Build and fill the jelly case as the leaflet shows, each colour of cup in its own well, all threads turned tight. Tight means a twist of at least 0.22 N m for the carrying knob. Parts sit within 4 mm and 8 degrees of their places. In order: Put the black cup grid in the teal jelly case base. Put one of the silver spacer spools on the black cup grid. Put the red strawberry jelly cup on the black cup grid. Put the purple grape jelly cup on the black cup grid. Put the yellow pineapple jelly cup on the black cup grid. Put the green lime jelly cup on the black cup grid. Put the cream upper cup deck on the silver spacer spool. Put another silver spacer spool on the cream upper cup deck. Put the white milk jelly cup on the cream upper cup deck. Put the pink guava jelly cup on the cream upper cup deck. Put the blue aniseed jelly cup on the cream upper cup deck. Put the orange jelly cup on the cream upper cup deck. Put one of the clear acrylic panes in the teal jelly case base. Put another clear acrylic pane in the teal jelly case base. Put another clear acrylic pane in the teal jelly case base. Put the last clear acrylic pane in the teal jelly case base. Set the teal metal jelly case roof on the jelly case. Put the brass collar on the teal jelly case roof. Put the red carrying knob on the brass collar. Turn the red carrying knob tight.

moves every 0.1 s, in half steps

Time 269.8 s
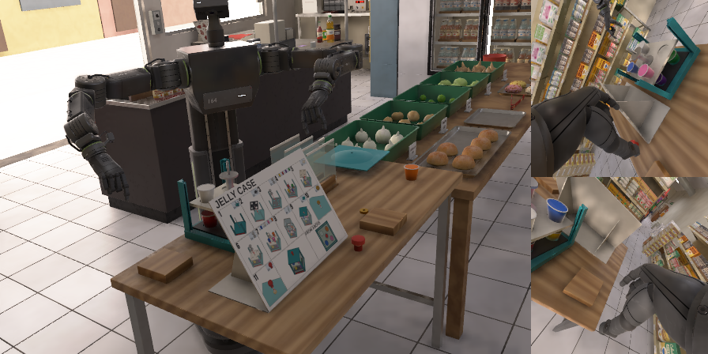C521 R389636574501600500575500434047t513498604i513580605m505536562r492534555l482533550e355581659 L534621642515595472573508567045t513500604i513422605m505463562r492466555l482467550e574583737

L623500575510476508500
L621500575508478506500
Re504500498 L621498575508478506500e510498587
L619500577508476508500e506498582
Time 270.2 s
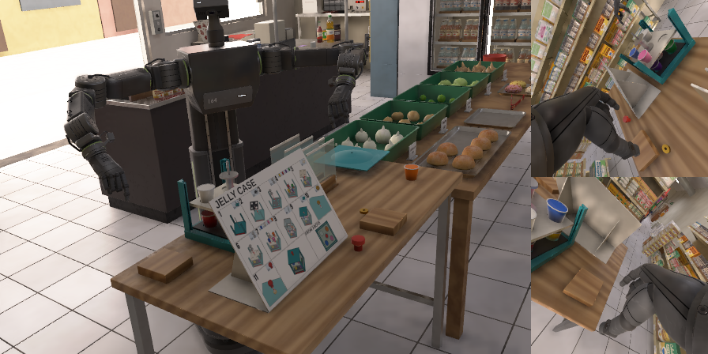C521 R389636574501600500575500434047t513498604i513580605m505536562r492534555l482533550e355581659 L555621654514597478563508577045t513500604i513422605m505463562r492466555l482467550e578584754

L619502575508476508500e501498574
L615516573508476508500
L609532569508478506500
L601554565508478508500
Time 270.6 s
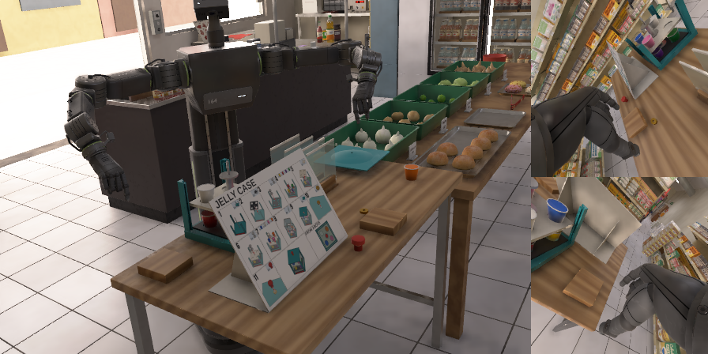C521 R389636574501600500575500434047t513498604i513580605m505536562r492534555l482533550e355581659 L575623667512598484551508586045t513500604i513422605m505463562r492466555l482467550e578584766

L595572560508476506500
L592584558508476506500
L590588558508476506500
L590590558508478508500
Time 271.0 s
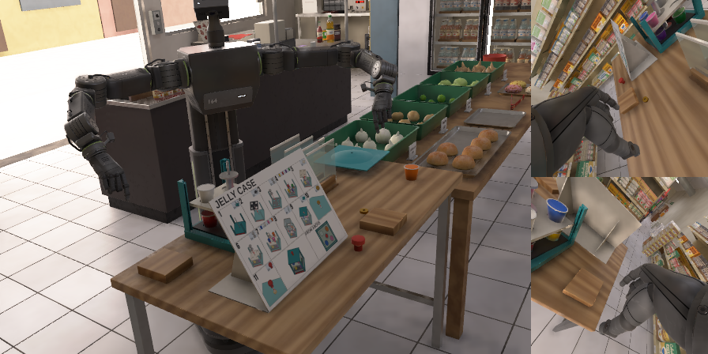C521 R389636574501600500575500434047t513498604i513580605m505536562r492534555l482533550e355581659 L591637677508599490538506592045t513500604i513422605m505463562r492466555l482467550e577587772

L590592558508478506500
L590592558508476506500
L590590558508476506500
L590590556508476506500
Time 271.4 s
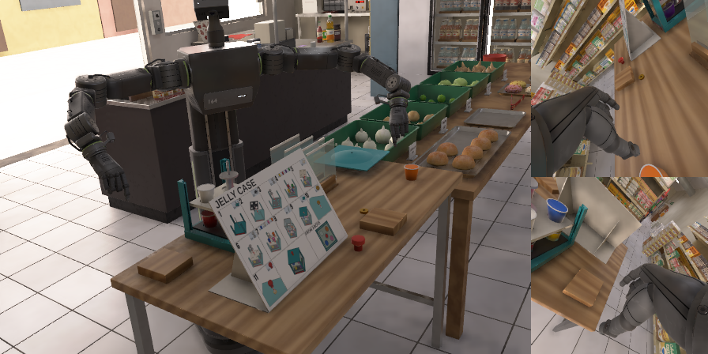C521 R389636574501600500575500434047t513498604i513580605m505536562r492534555l482533550e355581659 L607653687504600496525503597045t513500604i513422605m505463562r492466555l482467550e577590772

L588588556506478506500e502528464
L578580549506480506500
L564564541504484504500
L539540526504490502500
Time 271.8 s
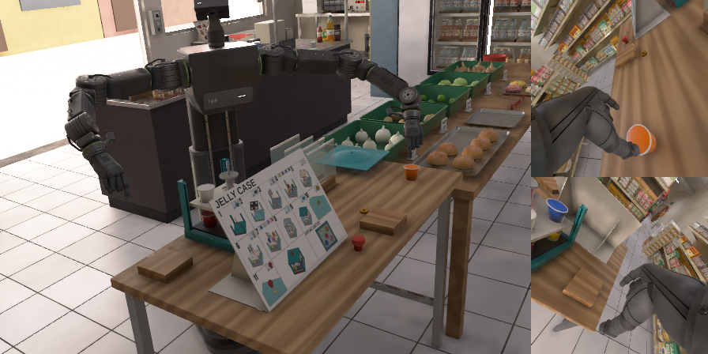C521 R389636574501600500575500434047t513498604i513580605m505536562r492534555l482533550e355581659 L621667695500600499513501599045t513500604i513422605m505463562r492466555l482467550e577595766

L517518513502494500500
hold
hold
hold
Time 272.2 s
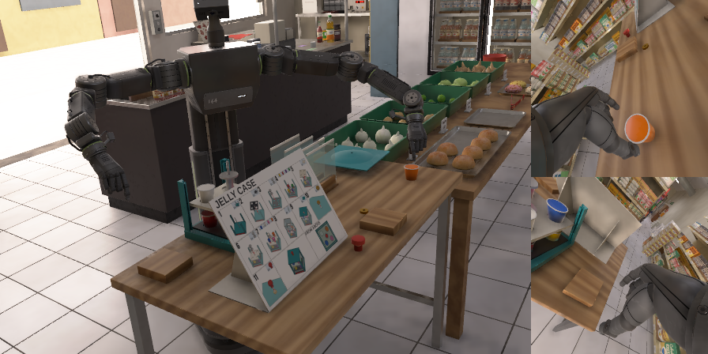C521 R389636574501600500575500434047t513498604i513580605m505536562r492534555l482533550e355581659 L623669697500600500511500599045t513500604i513422605m505463562r492466555l482467550e577597764

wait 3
L498498500
L498498498
hold
hold
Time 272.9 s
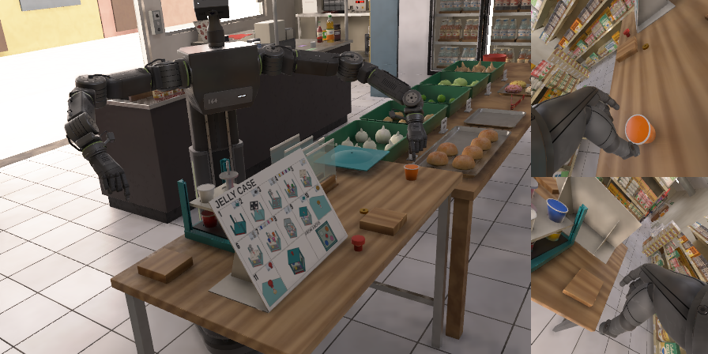C521 R389636574501600500575500434047t513498604i513580605m505536562r492534555l482533550e355581659 L623669696500600500511500599045t513500604i513422605m505463562r492466555l482467550e577597764

hold
L496514502
L494532502t500497500i500502500
L492548502t500496501i500505501m500500499
L494552502t500498500i500502500m500500499
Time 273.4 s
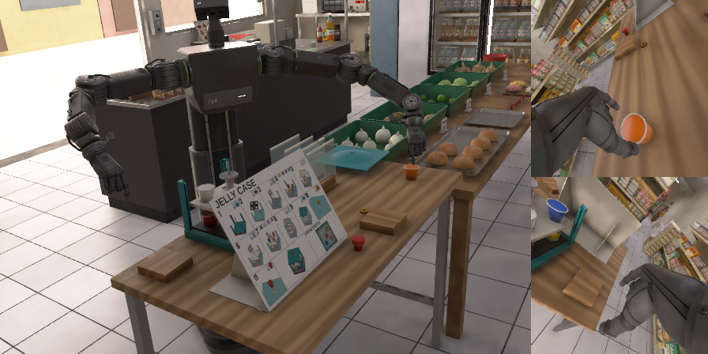C521 R389636574501600500575500434047t513498604i513580605m505536562r492534555l482533550e355581659 L623674696500600500511500599042t513498605i513424606m505463562r492466555l482467550e576599762

L496546502t500496500i500504500m500500501
L498534502t500498499m500500501
L498520502t500497500i500504500
Lt500499500i500499500
